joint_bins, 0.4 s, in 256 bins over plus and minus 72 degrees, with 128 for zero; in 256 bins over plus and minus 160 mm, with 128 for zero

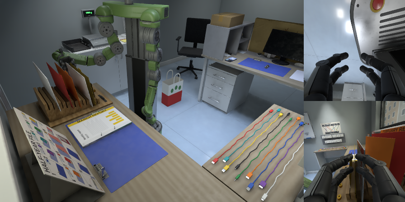R joints 42 -25 73 60 154 -144 80, 448 -218 1065, 35 94 0, 94 -35 -7, 4, tips 18 -10 147, 18 10 147, -18 10 147, -18 -10 146. L joints 2 -23 8 46 156 58 -115, 42 225 405, -33 11 -94, -26 -97 -2, 29, tips 18 23 146, 18 -22 147, -18 -22 147, -18 22 147. Torso joints 662. Base. Camera 1228 860 1576, -73 -41 -55, -49 87 1

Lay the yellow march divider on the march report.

128 127 128 129 127 129 127 0 128 132 126 128 121 125 128 122 125 128 134 126 128 128 128 128 128 128 128 59 128 128 128 128 128 128 128 128 128 128 128 128 128 128 128 128
